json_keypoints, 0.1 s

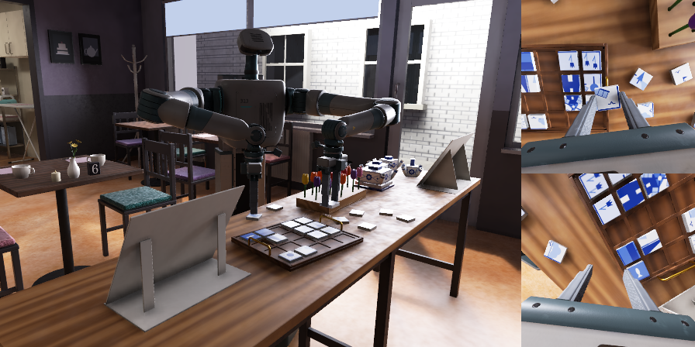R 523 -148 837, 1 -1 -100, 96 -29 1, 68. L 583 124 851, -1 0 -100, -46 89 0, 51. Base. Camera 1804 -591 1276, -91 33 -23, 34 94 1
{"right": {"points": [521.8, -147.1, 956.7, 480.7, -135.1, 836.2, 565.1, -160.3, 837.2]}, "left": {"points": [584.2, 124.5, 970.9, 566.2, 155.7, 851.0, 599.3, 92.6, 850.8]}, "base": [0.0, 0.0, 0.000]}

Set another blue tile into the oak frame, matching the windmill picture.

{"right": {"points": [468.7, -125.3, 954.8, 435.6, -96.6, 834.7, 502.5, -154.0, 834.9]}, "left": {"points": [660.1, 123.0, 957.8, 646.9, 151.7, 838.0, 671.9, 94.7, 837.7]}, "base": [0.1, 0.1, 0.000]}
